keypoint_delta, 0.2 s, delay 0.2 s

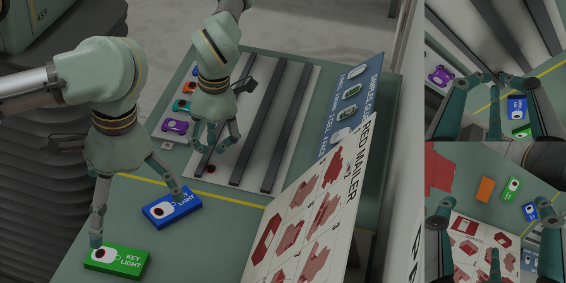R -119 726 686, 0 100 0, 36 0 93, 142, tips 0 -82 147, 71 41 147, -71 41 147. L 16 905 1010, 0 100 0, 89 0 -46, 17, tips 0 17 146, 14 -8 146, -14 -9 146. Camera 946, 1 66 75, 100 -2 0

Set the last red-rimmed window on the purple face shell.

R500500500500500500500500500 L503515479509500504496501495t500500501i500500500m500500500
